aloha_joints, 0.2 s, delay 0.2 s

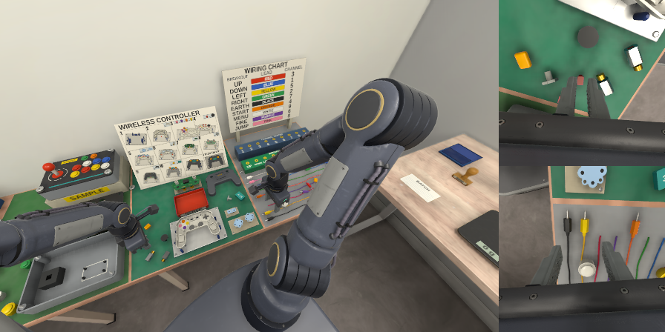R joints 43 11 16 132 -39 34 -79, 284 -345 882, 1 0 -100, 99 -13 1, 51. L joints -10 45 4 105 -36 40 -47, 447 108 842, 0 -1 -100, -100 -1 0, 13. Torso joints 516. Base. Camera 36 -47 1528, 53 -40 -75, -60 -80 0
[-0.167, 0.790, 0.071, 1.837, -0.632, 0.693, -0.813, 0.12, 0.756, 0.190, 0.274, 2.302, -0.674, 0.587, -1.377, 0.47, 0.516, 0.000, 0.000, 0.000]

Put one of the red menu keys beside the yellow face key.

[-0.158, 0.797, 0.063, 1.837, -0.640, 0.682, -0.817, 0.12, 0.755, 0.190, 0.274, 2.302, -0.675, 0.586, -1.377, 0.47, 0.516, 0.000, 0.000, 0.000]
